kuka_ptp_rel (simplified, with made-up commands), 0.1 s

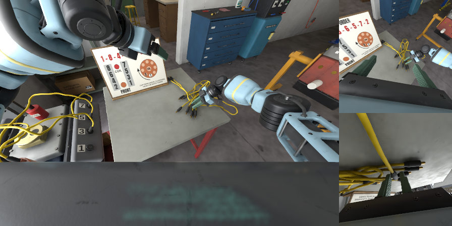R joints 86 21 -99 36 136 -65 86, 605 -158 874, -3 64 -77, -100 -4 1, 24. L joints 103 35 -66 116 62 -79 50, 511 63 1242, 67 -38 -64, -49 -87 0, 100. Torso joints 499. Base. Head 0 52. Camera 114 0 1416, 62 0 -79, 0 -100 0

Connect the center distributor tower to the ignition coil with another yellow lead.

R: PTP_REL {A1 -0.39, A2 -0.41, A3 0.15, A4 -0.70, A5 -0.03, A6 -0.01, A7 -0.37}
